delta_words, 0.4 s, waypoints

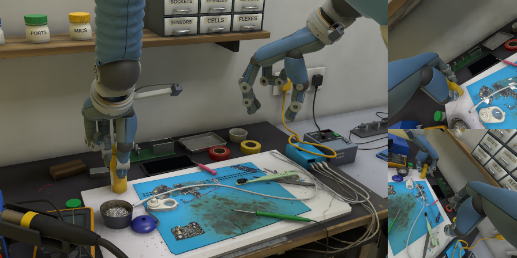R 210 378 966, 1 100 4, -87 -1 50, 71, tips 27 26 198, 42 123 200, 11 123 200, -19 65 106. L -172 495 869, -1 100 0, 42 0 -91, 32, tips 26 -44 198, 42 -100 200, 11 -102 200, -18 -64 107. Camera 584, 1 42 91, 100 -3 0

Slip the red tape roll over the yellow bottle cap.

R left 44 down 70 away 18 tipaway 2 ccw 20 tipleft 1 close 2t500501500i500499500m501499500r501500500 L up 17 near 1 tipaway 0 close 17t501489498i499503498m500505498r500499492
